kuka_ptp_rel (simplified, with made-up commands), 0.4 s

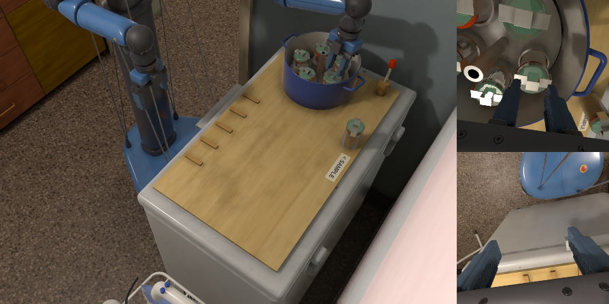R joints 0 -44 139 0 -95 0, 174 -215 987, 0 0 -100, 0 100 0, 94. L joints 3 25 76 9 -103 -103, 580 209 999, -3 -15 -99, 98 -20 0, 34. Torso joints 841. Base. Camera 921 -814 2000, -35 46 -82, 80 59 -1

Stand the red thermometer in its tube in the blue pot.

R: PTP_REL {A1 -0.40, A2 0.11, A3 -0.01, A4 -0.03, A5 -0.14, A6 0.40}
L: PTP_REL {A1 4.93, A2 5.35, A3 -1.42, A4 5.76, A5 -3.17, A6 8.56}
L: GRIP(52.6)
